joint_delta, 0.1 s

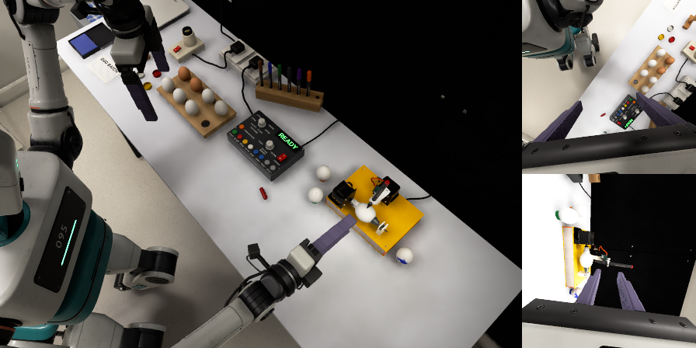R joints 108 12 -126 69 -54 -13 -90, 737 80 162, 70 69 -16, 18 5 98, 40. L joints -1 143 35 87 -33 111 -152, 320 302 346, 0 0 -100, 0 100 0, 128. Torso joints 161. Camera 620 -255 979, -8 49 -87, 100 7 -6

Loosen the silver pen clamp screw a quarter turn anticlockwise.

R479496518482501499485500
